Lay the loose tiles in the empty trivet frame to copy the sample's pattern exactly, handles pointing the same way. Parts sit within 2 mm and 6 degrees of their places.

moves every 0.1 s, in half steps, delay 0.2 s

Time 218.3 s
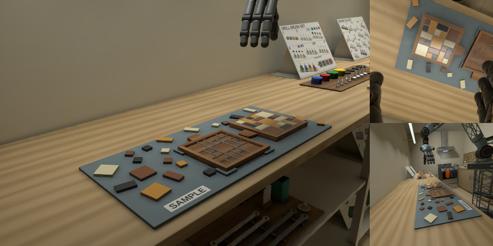C520 R560522492500600500447500415152t500408676i530590678m500590678r470590678e635400421

hold
Ri500503499r500503499
Ri500513494r500513494
Ri500520490r500520490
Ri500528482r500528482
Ri500522485r500522485
Ri500515489r500515489
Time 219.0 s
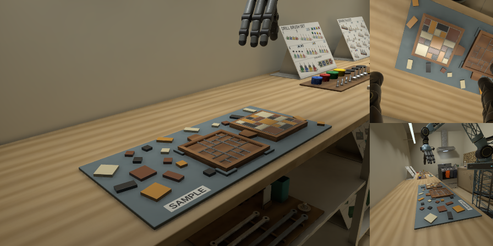C520 R560522492500600500447500415152t500408676i530609669m500590678r470609669e635400421

Ri500508494r500508494
hold
hold
R494504490500504500500t500504500m500497500
R486510475500510500500t500507500m500493500
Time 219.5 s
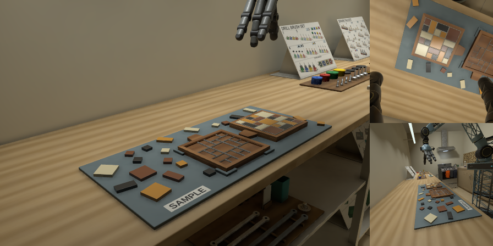C520 R560522492500600500447500415152t500407676i530624658m500590678r470624658e635400421

R474518453500516500500t500510500m500490500
R465524437500522500500t500511500m500489500
R458528422500524500500t500510499m500490499
R452532416500524500500t500508499m500490499
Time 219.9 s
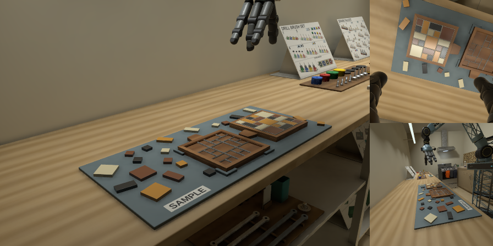C520 R555525484500600500438500421139t500417676i530624658m500580679r470624658e633400418

R451534412500524500500t500507499m500497499
R451534412500524500500t500506500m500496500
R450534414500522500500t500500501i500500499m500492501r500500499
R451534412500522500500t500510503i500498502m500473501r500498502
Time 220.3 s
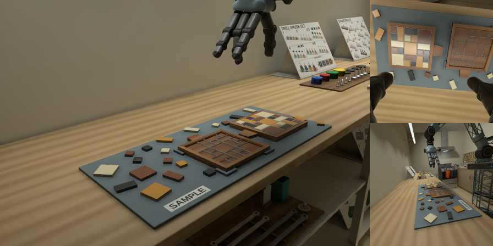C520 R545532467500600500425500433122t500426676i530624658m500571678r470624658e626399413

R455532419499522501500t500499500i500502498m500499500r500502498
R463526431499520501500t500502499m500506499
R472518450499516501500m500514499
R481512466500512500500r500504496
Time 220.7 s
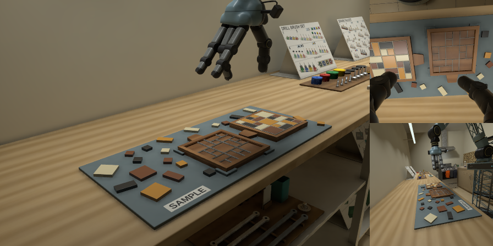C520 R536538450500600500416500446110t500429677i530622660m500562679r470622660e619400409

R488506481
R496502493
Rr500504496
hold
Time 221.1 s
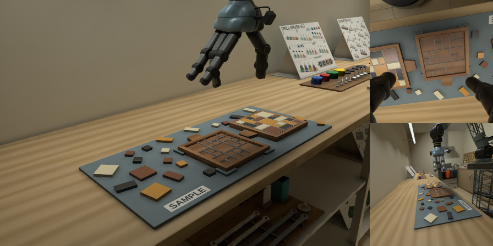C520 R533540445500600500413501451116t500429676i530622660m500569678r470622660e617401407

R500500500t500502500m500499500r500503497
R493506495t500505500m500496500
R481512490500498500500t500509500m500493500
R466522482500494500500t500511500m500490500
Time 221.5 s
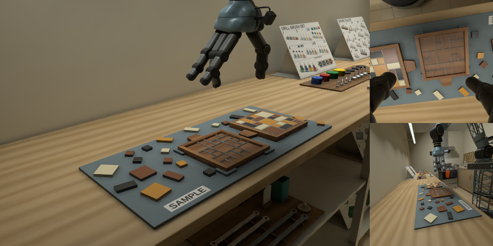C520 R533540445500600500413500451114t500430676i530622660m500568678r470621660e617401407

R453532475500492500500t500509500m500489500
R444538470499492501500t500506500m500488500
R438542467499492501500t500505500m500488500
R435544467501492501500t500505500m500488496
